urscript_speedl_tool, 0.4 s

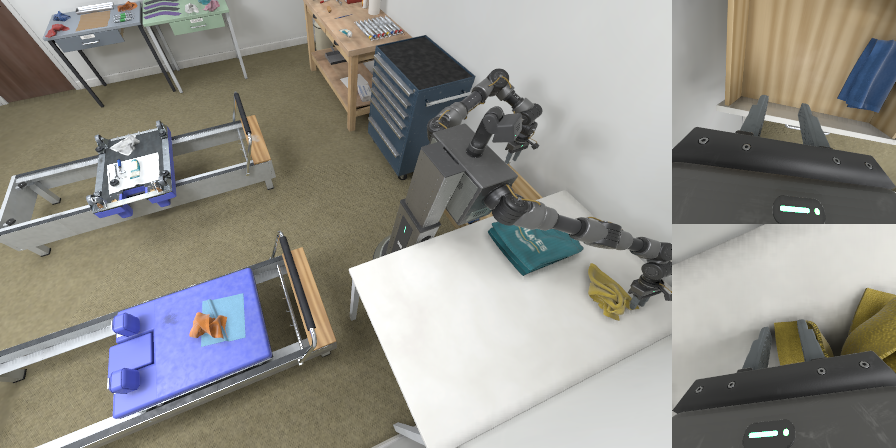R 1309 1263 375, 12 90 -42, -96 0 -27, 37. L 983 1170 1184, 6 99 -15, -93 1 -36, 43. Base. Camera 2081, -2 84 54, 100 2 0

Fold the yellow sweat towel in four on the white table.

speedl(in_tool([0.000, 0.005, 0.005, 0.02, 0.01, 0.01]), a=5) # right
rq_move(179) # right
speedl(in_tool([0.000, 0.000, 0.000, 0.00, 0.00, 0.00]), a=5) # left
rq_move(155) # left
set_base([0.000, 0.000, 0.000])
